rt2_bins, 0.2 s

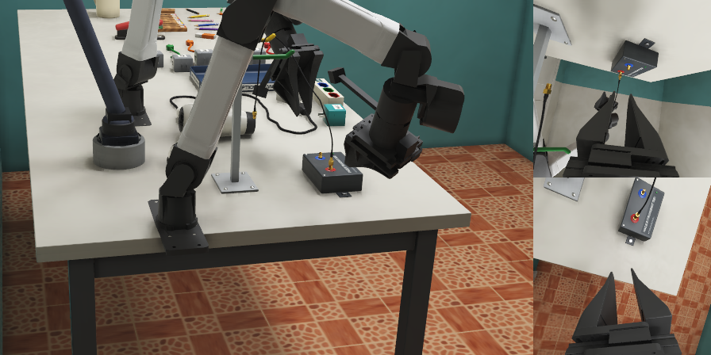R 359 -324 110, 5 47 -88, 84 46 29, 29. L 343 -76 114, 17 -79 -59, 98 21 0, 23. Camera -180 -1631 634, 26 89 -38, 96 -27 4

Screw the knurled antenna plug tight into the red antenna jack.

0 132 135 126 96 115 187 157 121 154 133 128 128 128 177
